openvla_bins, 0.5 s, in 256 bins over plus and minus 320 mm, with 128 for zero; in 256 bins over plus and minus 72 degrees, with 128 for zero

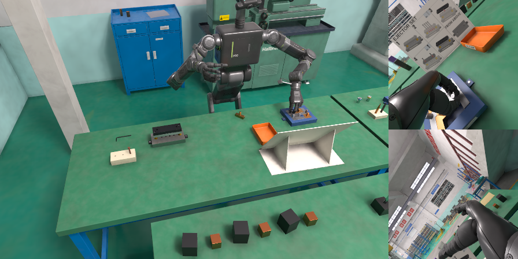R 136 -298 1270, 91 13 -39, -39 52 -76, 96, tips 15 -12 123, 21 106 124, 4 106 125, -13 107 122, -28 104 102. L 645 -126 1709, 1 79 61, 3 -61 79, 8, tips 15 -34 124, 24 -55 126, 5 -58 126, -10 -42 56, -21 -39 54. Base. Camera 1081, -2 -76 -65

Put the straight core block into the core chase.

128 128 128 128 128 128 255 128 128 128 128 128 128 128 128 128 128 128 128 128 128 128 128 127 127 128 128 128 51 128 130 128 128 124 128 128 126 128 128 129 131 128 128 129 128 128 128
